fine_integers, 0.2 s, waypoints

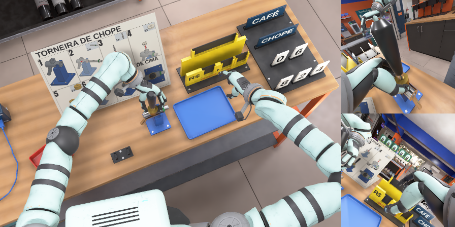R 527 -288 1078, 26 32 -91, 87 32 36, 40, tips 12 3 104, 13 76 105, 5 36 62. L 492 -52 993, -48 -1 -88, -2 100 0, 32, tips 16 -17 105, 18 -62 106, 3 -61 105. Base. Camera 18 -85 2197, 35 -2 -94, -5 -100 0
52705,-28791,107839,16878,25204,6570,4032,1241,292,10415,1272,7555,10550,473,3613,6240,49230,-5194,99271,328,-26449,35,3161,1597,-1740,10468,1826,-6187,10556,300,-6135,10481,0,0,0

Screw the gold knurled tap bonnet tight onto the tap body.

52635,-28684,107902,16864,25198,6593,4030,1247,301,10418,1275,7591,10546,520,3616,6205,49148,-5007,99278,7284,-25542,1820,4116,1323,-1244,10409,1822,-6648,10549,296,-6648,10476,21,40,-9
